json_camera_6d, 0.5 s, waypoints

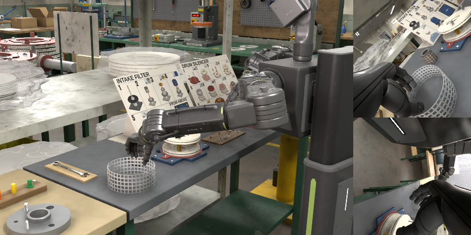R 210 -32 1661, -52 78 34, -20 28 -94, 56, tips 12 5 105, 18 73 105, 3 74 105, -10 74 102, -23 75 92. L -106 123 1375, -14 87 48, 45 49 -75, 30, tips 12 -18 104, 18 -60 105, 3 -61 105, -10 -61 102, -23 -63 92. Base. Camera 614, 1 -96 -28
{"right": {"position": [0.210, -0.032, 1.661], "rotation": [0.831, 0.556, -0.018, -0.204, 0.276, -0.939], "gripper": 0.056, "thumb": [0.012, 0.005, 0.105], "index": [0.018, 0.073, 0.105], "middle": [0.003, 0.074, 0.105], "ring": [-0.010, 0.074, 0.102], "little": [-0.023, 0.075, 0.092]}, "left": {"position": [-0.106, 0.123, 1.375], "rotation": [0.885, -0.110, 0.453, 0.445, 0.489, -0.750], "gripper": 0.030, "thumb": [0.012, -0.018, 0.104], "index": [0.018, -0.060, 0.105], "middle": [0.003, -0.061, 0.105], "ring": [-0.010, -0.061, 0.102], "little": [-0.023, -0.063, 0.092]}, "base": [0.000, 0.000, 0.000]}

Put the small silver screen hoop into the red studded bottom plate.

{"right": {"position": [0.209, -0.032, 1.661], "rotation": [0.832, 0.555, -0.018, -0.205, 0.276, -0.939], "gripper": 0.057, "thumb": [0.012, 0.005, 0.105], "index": [0.018, 0.073, 0.105], "middle": [0.003, 0.075, 0.105], "ring": [-0.010, 0.074, 0.102], "little": [-0.023, 0.075, 0.092]}, "left": {"position": [-0.101, 0.173, 1.383], "rotation": [0.878, -0.129, 0.460, 0.461, 0.485, -0.744], "gripper": 0.030, "thumb": [0.013, -0.018, 0.104], "index": [0.017, -0.060, 0.105], "middle": [0.003, -0.061, 0.105], "ring": [-0.010, -0.061, 0.102], "little": [-0.023, -0.063, 0.092]}, "base": [0.000, 0.000, 0.000]}
